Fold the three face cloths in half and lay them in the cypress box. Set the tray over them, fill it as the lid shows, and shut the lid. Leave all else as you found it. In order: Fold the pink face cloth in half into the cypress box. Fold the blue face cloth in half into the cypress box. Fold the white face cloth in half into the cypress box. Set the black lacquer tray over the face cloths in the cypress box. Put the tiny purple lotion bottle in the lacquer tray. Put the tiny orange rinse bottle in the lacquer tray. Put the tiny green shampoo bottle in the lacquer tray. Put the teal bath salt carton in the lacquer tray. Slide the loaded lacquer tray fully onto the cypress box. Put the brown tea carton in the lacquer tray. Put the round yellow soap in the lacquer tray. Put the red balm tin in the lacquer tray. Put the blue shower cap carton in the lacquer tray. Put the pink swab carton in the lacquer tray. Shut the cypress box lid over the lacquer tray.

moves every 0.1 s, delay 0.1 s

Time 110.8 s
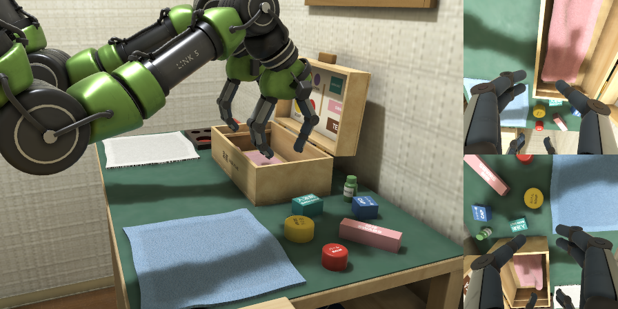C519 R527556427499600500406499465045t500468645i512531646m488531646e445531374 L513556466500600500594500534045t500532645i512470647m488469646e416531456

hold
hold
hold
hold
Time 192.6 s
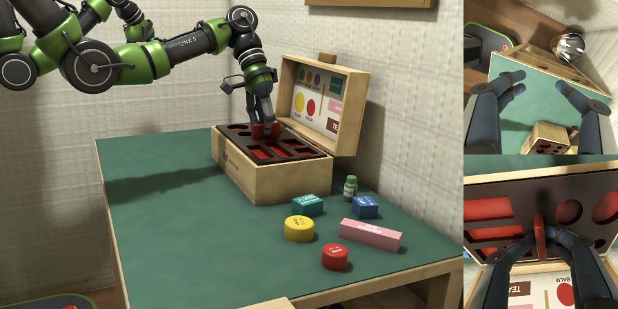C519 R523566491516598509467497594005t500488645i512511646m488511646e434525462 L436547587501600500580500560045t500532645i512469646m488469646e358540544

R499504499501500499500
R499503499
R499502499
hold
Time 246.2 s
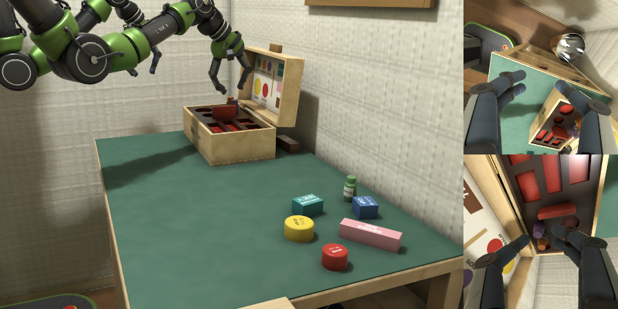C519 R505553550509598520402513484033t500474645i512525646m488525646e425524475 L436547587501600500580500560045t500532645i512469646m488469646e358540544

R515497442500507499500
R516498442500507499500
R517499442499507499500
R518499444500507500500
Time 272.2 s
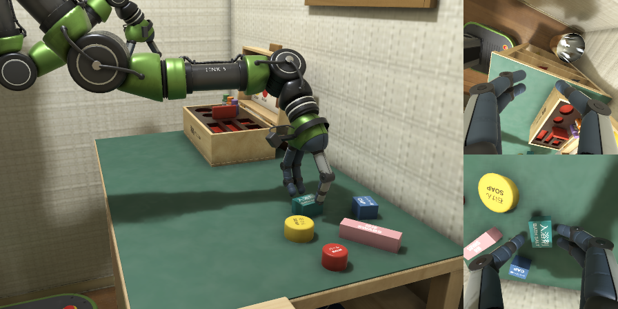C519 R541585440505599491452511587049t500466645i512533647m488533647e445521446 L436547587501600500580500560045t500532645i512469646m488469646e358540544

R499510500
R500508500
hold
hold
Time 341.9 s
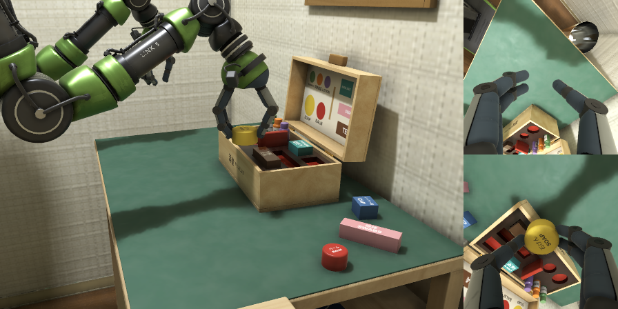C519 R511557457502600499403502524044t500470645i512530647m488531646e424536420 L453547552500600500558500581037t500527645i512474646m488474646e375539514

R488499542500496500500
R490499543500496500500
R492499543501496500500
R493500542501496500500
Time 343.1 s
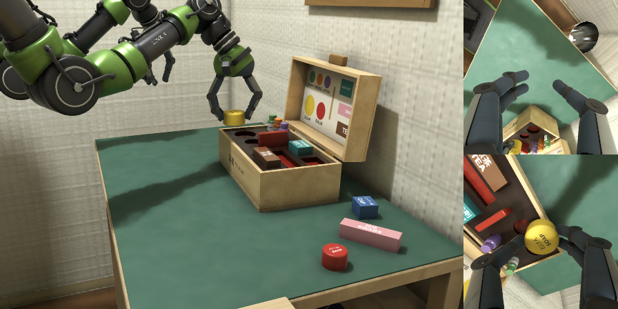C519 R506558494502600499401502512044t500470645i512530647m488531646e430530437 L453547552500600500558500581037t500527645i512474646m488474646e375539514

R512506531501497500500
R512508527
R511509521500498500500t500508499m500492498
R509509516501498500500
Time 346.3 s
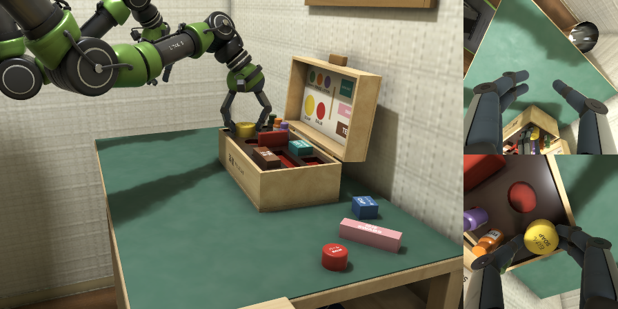C519 R513569507501600500400501508044t500469645i512530646m488530646e436523445 L453547552500600500558500581037t500527645i512474646m488474646e375539514

hold
hold
hold
hold
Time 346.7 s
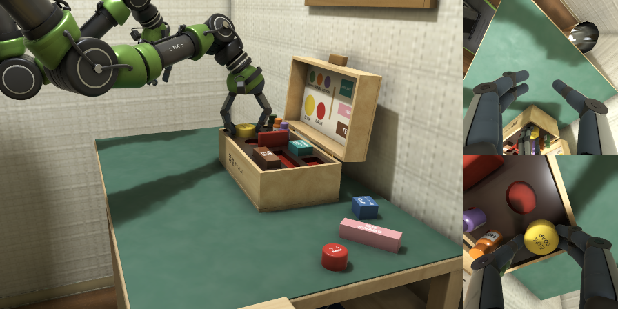C519 R513570507501600500400501508045t500469645i512530646m488531646e436523445 L453547552500600500558500581037t500527645i512474646m488474646e375539514

Rt500505499i500497499m500497499
Rt500499500i500499500m500499500
Rt500498500i500501500m500501500
R500499499t500497500i500503500m500503500
Rt500497500i500504500m500504500
Rm500503500
Rt500498500
Ri500502500
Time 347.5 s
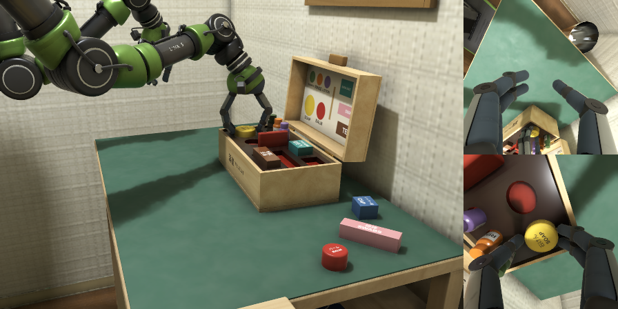C519 R513570507501600500400501508052t500464645i512534646m488534646e436523445 L453547552500600500558500581037t500527645i512474646m488474646e375539514

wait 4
R499498499
R499494499
R499490499
R498486499
R498484498
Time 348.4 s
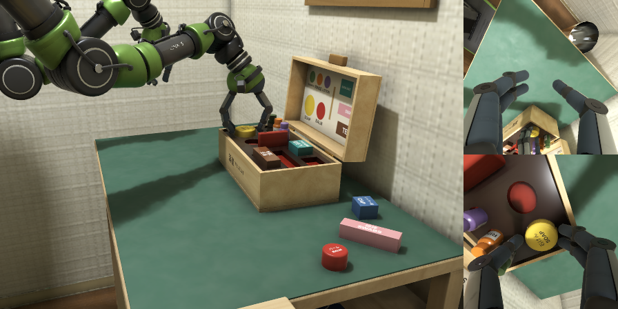C519 R513569507501600500400501508054t500464645i512535646m488534646e436523445 L453547552500600500558500581037t500527645i512474646m488474646e375539514

R497482498
R496482496
R495482495
R494484494
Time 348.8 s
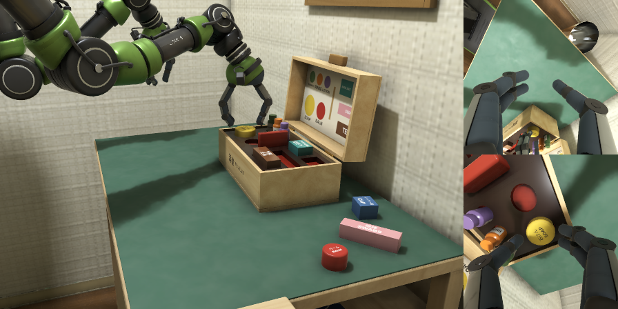C519 R513564507501600500400501508054t500464645i512535646m488534646e436523445 L453547552500600500558500581037t500527645i512474646m488474646e375539514

R494486493
R495490494
hold
hold
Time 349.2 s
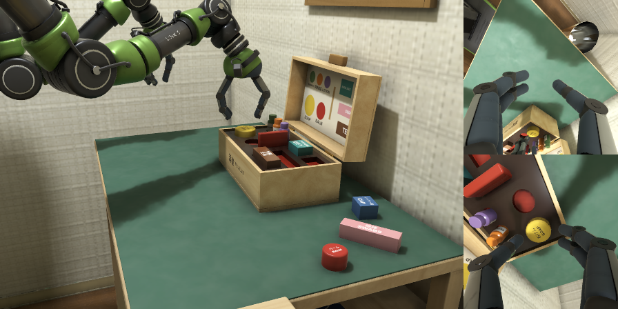C519 R511560505501600501400501508054t500464645i512535646m488534646e435524445 L453547552500600500558500581037t500527645i512474646m488474646e375539514

hold
hold
R498498493t500502500i500497500m500498500
R496497486500501500500t500503500i500498500
R494496479500502500500t500502500i500497500
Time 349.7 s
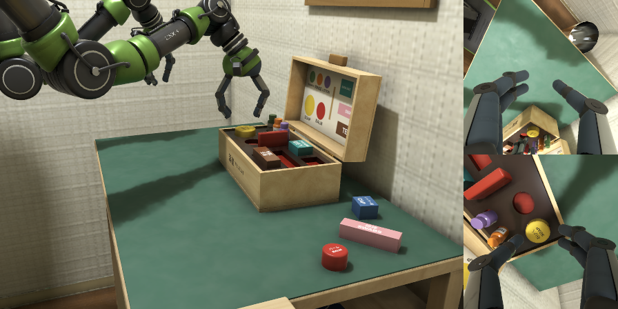C519 R511559504501600500400501508052t500465645i512534646m488534646e435524444 L453547552500600500558500581037t500527645i512474646m488474646e375539514

R493495474500503500500t500503500m500498500
R492495470499503500500t500501500i500500501m500500501
R493494467499503500500i500499500
R493494465499503500500t500499500
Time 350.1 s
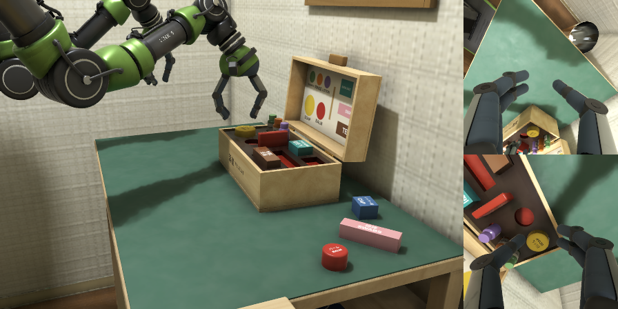C519 R509558497501600500401501511048t500467645i512533647m488533647e433527440 L453547552500600500558500581037t500527645i512474646m488474646e375539514

R495494462500504500500i500499500
R498496460500504500500m500499500
R501497459500505500500
R505498457500505499500
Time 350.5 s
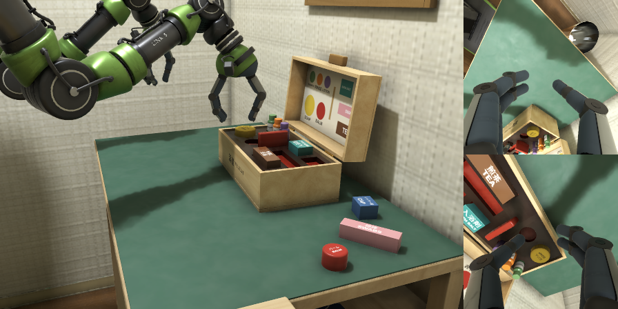C519 R508557485501600500401501515049t500466645i512532647m488533647e430531434 L453547552500600500558500581037t500527645i512474646m488474646e375539514

R507499456500505499500
R510499453500505499500
R511500452499505500500
R513500450499506500500
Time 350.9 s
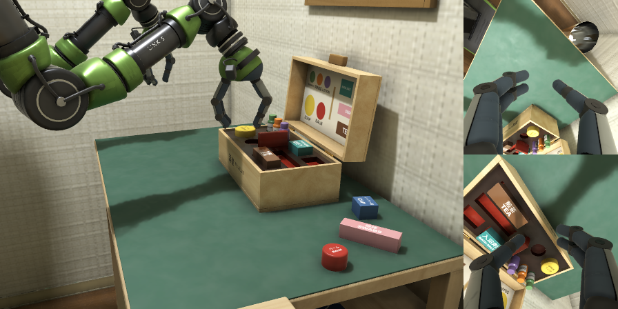C519 R511556470502600500402502521049t500466645i512532647m488533647e428534426 L453547552500600500558500581037t500527645i512474646m488474646e375539514

R513501448499506499500
R514501447500506499500
R515502447500506499500
R515502447500506499500
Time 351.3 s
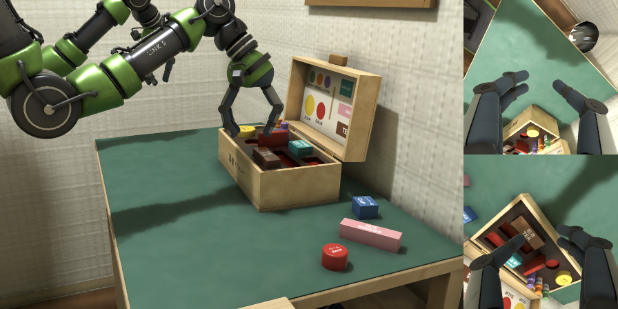C519 R515557454503600500404503527049t500466645i512532647m488532647e427535421 L453547552500600500558500581037t500527645i512474646m488474646e375539514

R516502447499506499500
R516502447499506499500
R517503448499506499500
R517504449500506500500
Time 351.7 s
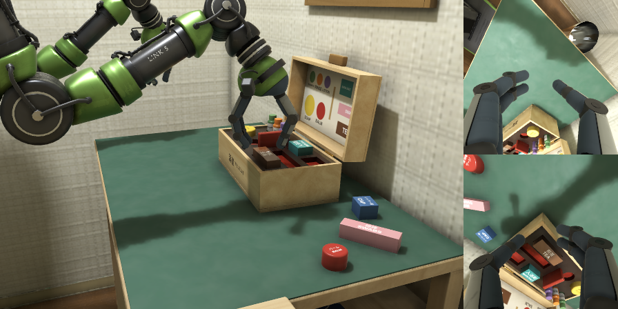C519 R520558440503600499405503532049t500466645i512532647m488532647e427535417 L453547552500600500558500581037t500527645i512474646m488474646e375539514

R518506450500506500500
R520508452500506500500
R522510453499506500500
R524512455499505499500
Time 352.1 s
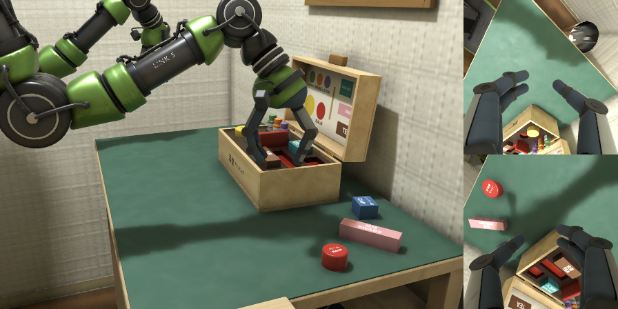C519 R526560425503600499408503538049t500466645i512532647m488532647e429535413 L453547552500600500558500581037t500527645i512474646m488474646e375539514

R525514457500505499500
R524516460500505499500
R523518463500505500500
R522518466500505500500
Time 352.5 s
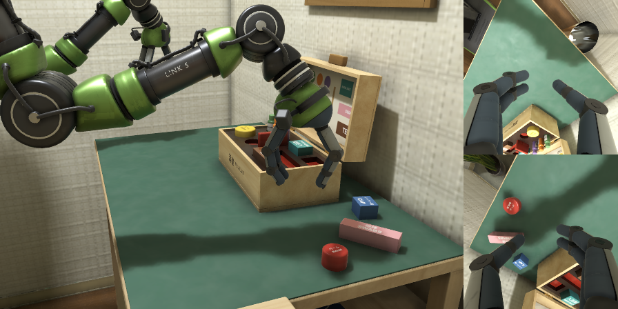C519 R533564412503600499410503543049t500466645i512532647m488532647e433534410 L453547552500600500558500581037t500527645i512474646m488474646e375539514

R520518469500505500500
R518518473500504499500
R516518476499504499500
R513518480
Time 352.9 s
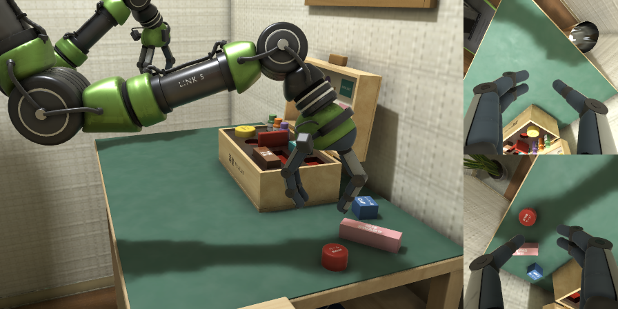C519 R540570402503600499412503548049t500466645i512532647m488532647e438532408 L454547552500600500558500581037t500527645i512474646m488474646e375539514

R511518483499503499500
R509518486
R507517489500502500500
R505512493
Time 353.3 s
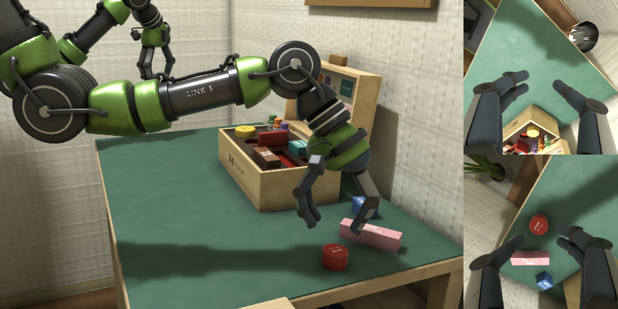C519 R544576397503600498413504550049t500466645i512532647m488532647e440531406 L453547551500600500558500581037t500527645i512474646m488474646e375539514

hold
hold
hold
hold
hold
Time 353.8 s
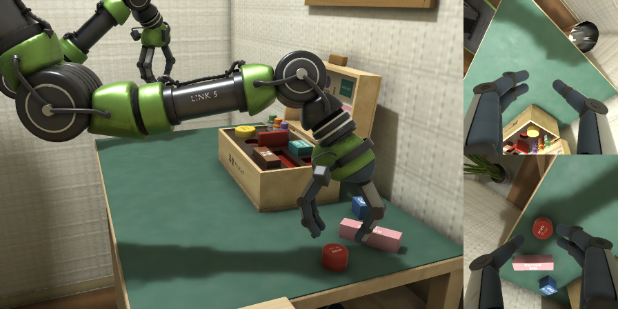C519 R545579396503600498414503551049t500466645i512532647m488532647e442530406 L453547551500600500558500581037t500527645i512474646m488474646e375539514

hold
hold
R498500501
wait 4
R499501500
R499503500
R499506501
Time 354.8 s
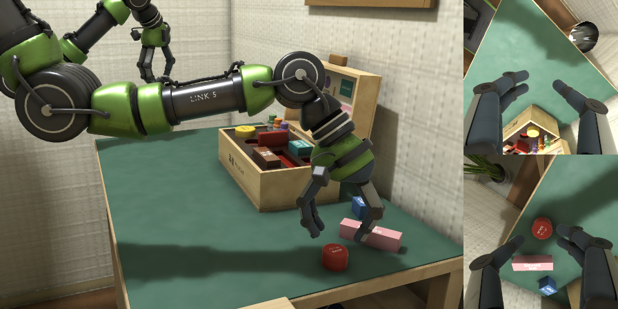C519 R545579396503600498414503551049t500466645i512532647m488532647e442530406 L453547551500600500558500581037t500527645i512474646m488474646e375539514

R499508501
R499510501
R499511500
R499512500
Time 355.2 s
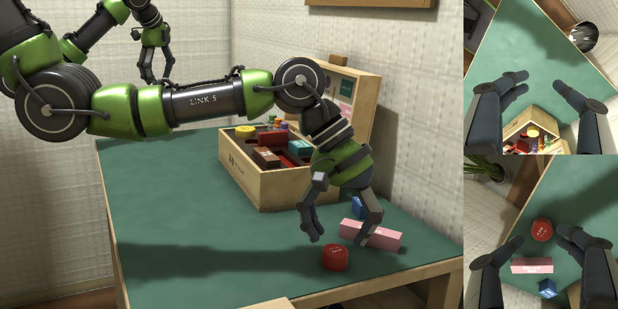C519 R545581396503600498414503551049t500466645i512532647m488532647e441530406 L453547551500600500558500581037t500527645i512474646m488474646e375539514

R499512500
R499512500
R499511500
R500510500
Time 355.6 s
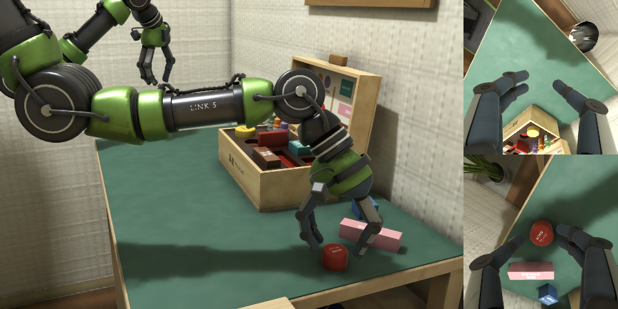C519 R545585396503600498414503551049t500466645i512532647m488532647e441530406 L453547551500600500558500581037t500527645i512474646m488474646e375539514

R499508500
hold
hold
hold
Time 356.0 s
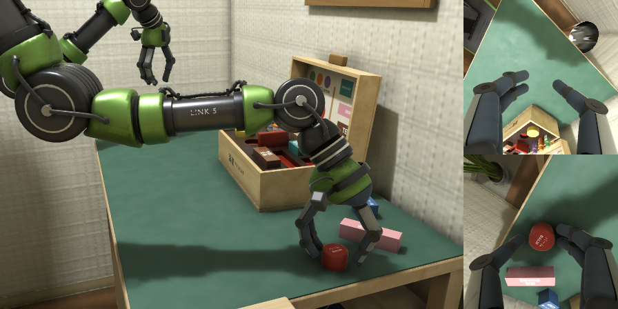C519 R545588396503600498414503551049t500466645i512532647m488532647e441530406 L453547551500600500558500581037t500527645i512474646m488474646e375539514

hold
Rt500504500i500495500m500495500
Rt500505500m500494500
Rt500505500i500495500m500494500
Rt500505500i500495500m500494500
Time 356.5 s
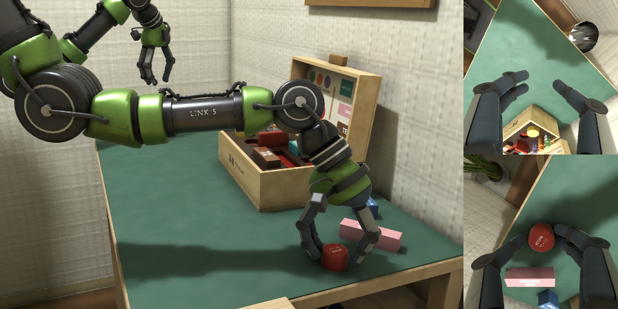C519 R545589396503600498414503551041t500470645i512528647m488528647e441530406 L453547551500600500558500581037t500527645i512474646m488474646e375539514

Rt500505500i500495500m500494500
Rt500505500i500494500m500494500
Rt500499500i500494500m500499499
Rt500502499i500498499m500497498
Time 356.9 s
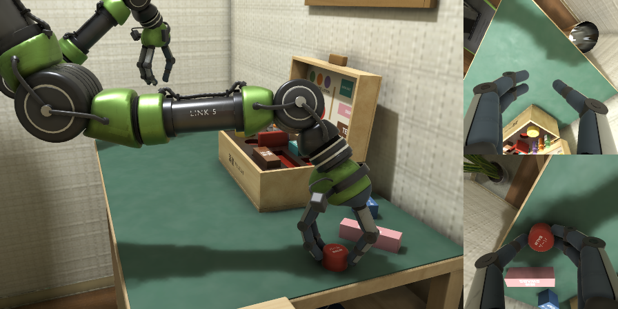C519 R545589396503600498414503551033t500473646i512524647m488524648e441530406 L453547552500600500558500581037t500527645i512474646m488474646e375539514

Rt500506498i500497498m500495498
Rt500510497i500496498m500493498
Rt500508498i500497499m500495499
Ri500496499
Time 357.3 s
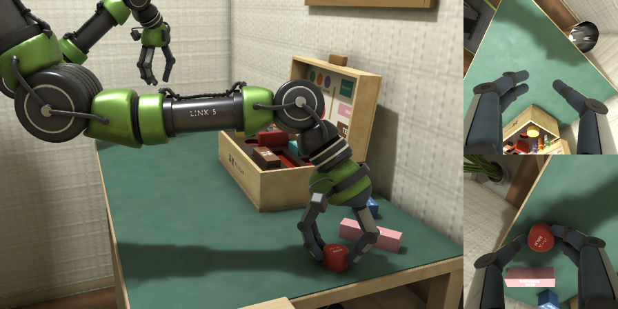C519 R545589396503600498414503551032t500474645i512523646m488524646e441530406 L454547551500600500558500581037t500527645i512474646m488474646e375539514

Rm500494499
hold
Ri500495499
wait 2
Rm500493499
Rt500507498
Rm500493498
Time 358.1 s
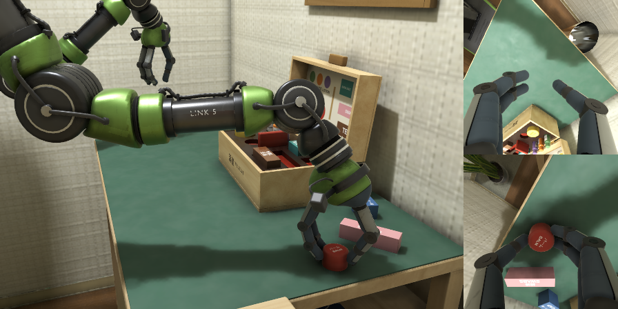C519 R545589396503600498414503551032t500474645i512523646m488524647e441530406 L453547551500600500558500581037t500527645i512474646m488474646e375539514

Rt500508498i500494498
hold
hold
R499494501m500492498
